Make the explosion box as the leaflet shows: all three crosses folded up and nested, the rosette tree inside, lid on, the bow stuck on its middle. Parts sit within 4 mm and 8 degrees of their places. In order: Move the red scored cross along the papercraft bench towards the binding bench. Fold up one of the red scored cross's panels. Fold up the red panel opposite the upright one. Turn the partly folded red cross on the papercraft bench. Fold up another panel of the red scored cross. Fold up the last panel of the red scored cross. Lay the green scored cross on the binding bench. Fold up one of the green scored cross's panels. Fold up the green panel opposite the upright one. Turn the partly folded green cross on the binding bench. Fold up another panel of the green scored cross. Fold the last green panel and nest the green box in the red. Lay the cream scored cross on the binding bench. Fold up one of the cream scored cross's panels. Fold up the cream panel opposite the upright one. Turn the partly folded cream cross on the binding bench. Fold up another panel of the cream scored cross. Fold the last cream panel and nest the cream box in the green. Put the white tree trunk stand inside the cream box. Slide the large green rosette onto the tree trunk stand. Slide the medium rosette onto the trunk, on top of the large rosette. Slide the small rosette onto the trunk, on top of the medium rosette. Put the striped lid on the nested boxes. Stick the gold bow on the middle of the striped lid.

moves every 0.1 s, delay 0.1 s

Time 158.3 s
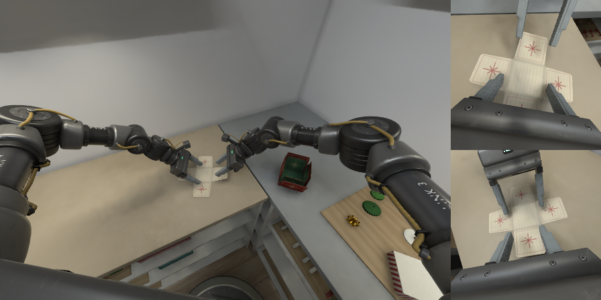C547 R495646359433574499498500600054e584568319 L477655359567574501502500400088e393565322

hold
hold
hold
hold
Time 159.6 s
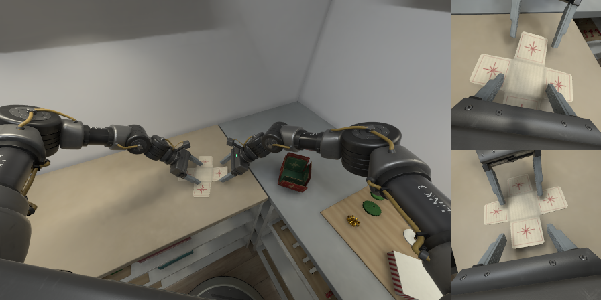C547 R500652359433574499497500600084e586571318 L477655359567574501502500400088e393565322

R500505500500501500500
R500511499
R500513499
R500510500
hold
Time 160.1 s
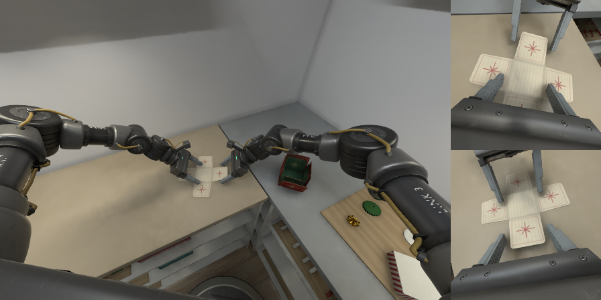C547 R500655359433574499498500600084e586574318 L477655359567574501502500400088e393565322

hold
hold
R500503499500500500485
hold
hold
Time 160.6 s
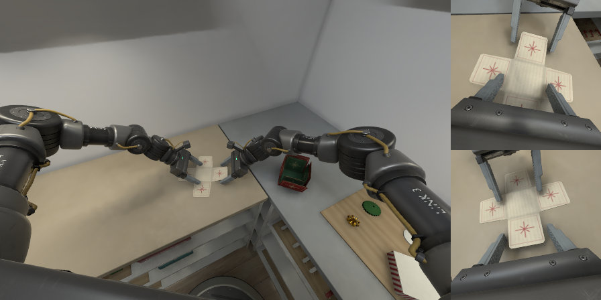C547 R500656359433574499498500600084e585574318 L477655359567574501502500400088e393565322

hold
hold
R499503501500500499496
hold
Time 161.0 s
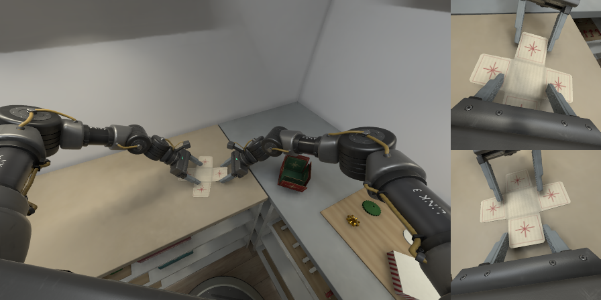C547 R500656359433574499498500600069e586574318 L477655359567574501502500400087e393565322

hold
R500503499500500500490
R500503499500500500490
R500502499500500499490
